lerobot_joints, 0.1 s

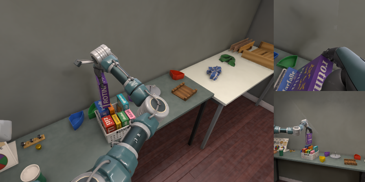R joints 81 46 -60 82 64 -79 26, 674 -235 386, -1 1 -100, 100 9 -1, 96, tips 14 -13 122, 21 108 122, 4 107 125, -13 107 122, -28 101 104. Torso joints 783. Base. Camera -78 -241 921, 74 -20 -65, -26 -96 -1
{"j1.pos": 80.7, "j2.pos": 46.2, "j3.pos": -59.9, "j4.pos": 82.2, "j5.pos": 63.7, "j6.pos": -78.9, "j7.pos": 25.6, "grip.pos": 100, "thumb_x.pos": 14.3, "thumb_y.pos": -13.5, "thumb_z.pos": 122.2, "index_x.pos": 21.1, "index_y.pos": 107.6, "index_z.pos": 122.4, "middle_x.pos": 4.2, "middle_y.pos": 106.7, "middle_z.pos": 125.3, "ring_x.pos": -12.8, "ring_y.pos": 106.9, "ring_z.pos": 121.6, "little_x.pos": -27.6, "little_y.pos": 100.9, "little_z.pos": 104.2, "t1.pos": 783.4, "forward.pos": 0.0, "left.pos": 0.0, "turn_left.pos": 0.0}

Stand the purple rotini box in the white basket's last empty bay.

{"j1.pos": 81.0, "j2.pos": 47.5, "j3.pos": -60.6, "j4.pos": 74.6, "j5.pos": 69.2, "j6.pos": -74.1, "j7.pos": 12.8, "grip.pos": 95, "thumb_x.pos": 13.2, "thumb_y.pos": 9.5, "thumb_z.pos": 126.2, "index_x.pos": 20.6, "index_y.pos": 96.6, "index_z.pos": 125.4, "middle_x.pos": 4.2, "middle_y.pos": 97.2, "middle_z.pos": 126.3, "ring_x.pos": -11.9, "ring_y.pos": 100.0, "ring_z.pos": 122.6, "little_x.pos": -27.8, "little_y.pos": 102.1, "little_z.pos": 103.5, "t1.pos": 782.1, "forward.pos": 0.0, "left.pos": 0.0, "turn_left.pos": 0.0}
